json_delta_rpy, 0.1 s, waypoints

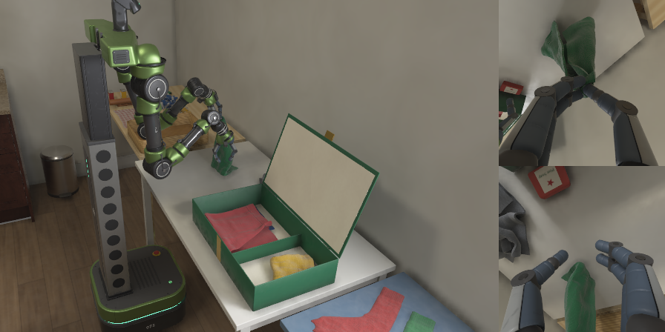R 455 -154 181, 0 0 -100, -96 28 0, 40, tips 0 -29 145, 12 28 147, -12 29 147. L 534 100 301, 38 -10 -92, 75 61 25, 0, tips 0 10 144, 12 -3 147, -12 -3 146. Base. Camera -358 -1929 1185, 42 78 -47, 89 -45 5

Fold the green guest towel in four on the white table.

{"right": {"position": {"x": 1.8, "y": 20.1, "z": -11.9}, "rotation": {"roll": 0.1, "pitch": 0.0, "yaw": 0.4}, "thumb": {"thumb_x": 0.0, "thumb_y": -0.5, "thumb_z": -0.1}, "index": {"index_x": 0.0, "index_y": 0.1, "index_z": -0.8}, "middle": {"middle_x": 0.0, "middle_y": -0.2, "middle_z": 0.0}}, "left": {"position": {"x": 19.2, "y": 28.5, "z": -26.3}, "rotation": {"roll": 2.1, "pitch": 2.0, "yaw": -2.0}, "thumb": {"thumb_x": 0.0, "thumb_y": -27.8, "thumb_z": -16.9}, "index": {"index_x": 0.0, "index_y": 24.2, "index_z": -14.2}, "middle": {"middle_x": 0.0, "middle_y": 21.3, "middle_z": -12.5}}, "base": {"forward": 0.0, "left": 0.5, "turn_left": 0.0}}
